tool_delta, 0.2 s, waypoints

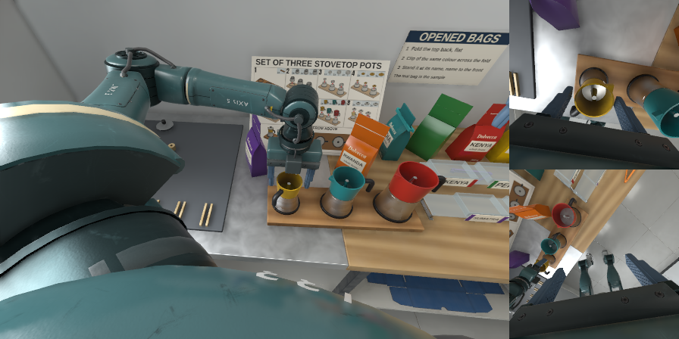R 356 161 199, 0 100 0, 71 0 -71, 110. L 85 426 358, 2 100 1, 99 -1 -11, 76. Base. Head 45 47. Camera 537, 0 73 68, 100 0 0

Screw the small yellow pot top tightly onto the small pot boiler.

R500500500 L500500508500500500461 B500500500 E496498
